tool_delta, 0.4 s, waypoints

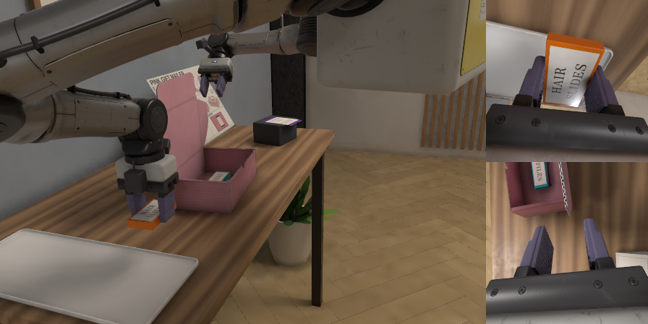R -105 204 1213, -20 69 -69, -96 1 28, 40. L -184 328 674, 0 100 0, 95 0 -31, 48. Base. Camera 1207, -2 34 94, 100 5 0

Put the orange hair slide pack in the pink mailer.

R500500500 L667497475500500498490 B500500500
